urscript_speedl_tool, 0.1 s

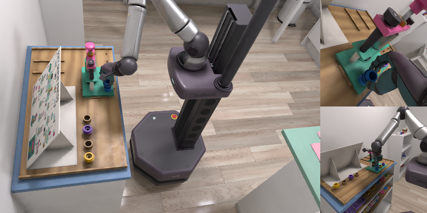R -74 1026 880, -1 100 2, -64 -2 77, 27, tips 15 26 124, 24 66 125, 6 68 126, -10 43 56, -22 42 51. Base. Camera 1116, 14 79 59, 98 -17 0

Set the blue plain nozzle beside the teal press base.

speedl(in_tool([-0.005, -0.007, 0.022, 0.00, 0.00, 0.00]), a=5)
rq_move(224)
set_thumb([0.000, 0.000, 0.000])
set_index([0.000, 0.000, 0.000])
set_middle([0.000, 0.000, 0.000])
set_ring([0.000, 0.000, 0.000])
set_little([0.000, 0.000, 0.000])
set_base([0.000, 0.000, 0.00])
